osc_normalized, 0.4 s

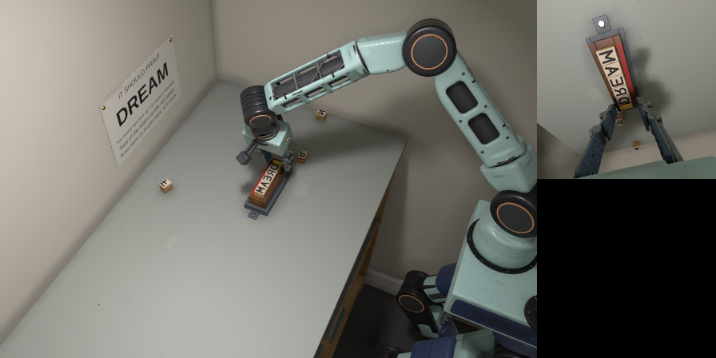R 582 -42 887, -1 -36 -93, 100 0 -1, 44. Base. Camera 205 816 1916, 27 -59 -76, -90 -43 1

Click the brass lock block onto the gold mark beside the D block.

[0.003, 0.033, 0.233, 0.000, 0.000, 0.000, 0.36, 0.000, 0.000, 0.000]
